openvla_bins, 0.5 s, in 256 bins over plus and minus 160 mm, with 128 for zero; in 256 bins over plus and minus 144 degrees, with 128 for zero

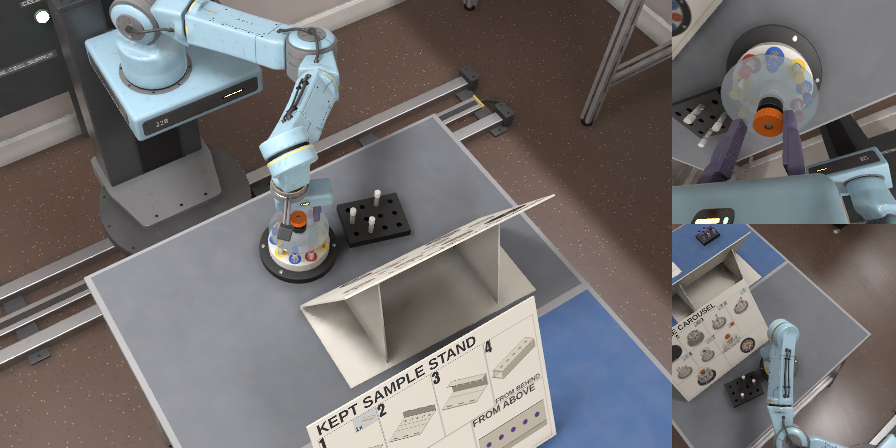R -86 -11 1625, -3 57 82, -99 12 -12, 44. Camera 1445, 3 -57 -82

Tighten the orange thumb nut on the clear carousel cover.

124 132 124 128 119 116 156
